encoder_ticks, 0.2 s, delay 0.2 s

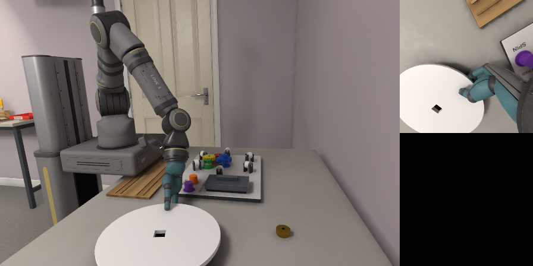R joints 56 33 28 122 -84 34 -61, 363 -296 33, 18 -90 -41, -8 40 -91, 3, tips 13 34 102, 19 49 104, 5 50 104. Torso joints 582. Base. Camera 570 -766 319, -25 94 -22, 97 25 -5
2686,2422,2364,3439,1090,2437,1354,3,13,34,102,19,49,104,5,50,104,582,0,0,2048

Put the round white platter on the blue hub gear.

2565,2453,2299,3498,808,2593,1689,0,16,58,89,17,36,99,4,36,97,582,0,0,2048
